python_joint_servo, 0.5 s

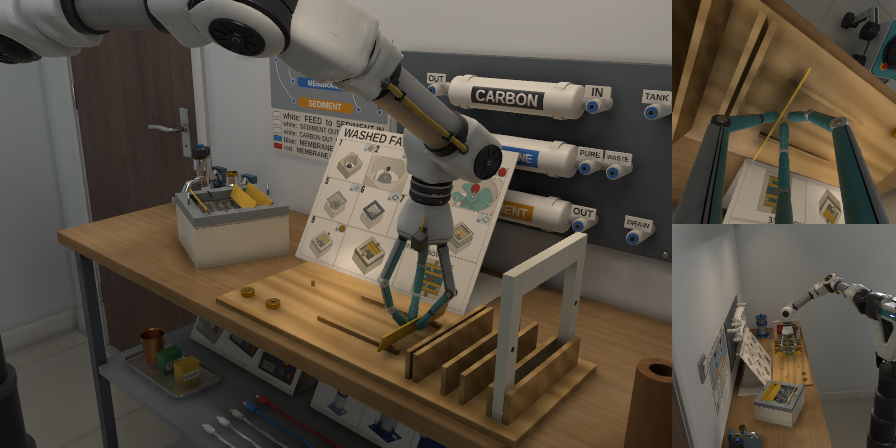R joints 58 100 -96 76 -65 56 75, 281 -680 45, 4 11 -99, 33 94 12, 12, tips 0 -16 199, 11 6 200, -7 4 199. Torso joints 480. Base. Camera -600 -951 513, 86 39 -32, 41 -91 -1
arm.servo_j([1.013, 1.751, -1.678, 1.331, -1.138, 0.983, 1.311])
arm.gripper.move(0.012)
arm.move_thumb(0.000, -0.016, 0.199)
arm.move_index(0.011, 0.006, 0.200)
arm.move_middle(-0.007, 0.004, 0.199)
torso.move(0.480)
base.move(0.000, 0.000, 0.000)

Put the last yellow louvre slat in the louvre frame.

arm.servo_j([1.013, 1.752, -1.677, 1.332, -1.139, 0.983, 1.312])
arm.gripper.move(0.000)
arm.move_thumb(0.000, -0.011, 0.198)
arm.move_index(0.003, 0.002, 0.197)
arm.move_middle(0.002, -0.001, 0.196)
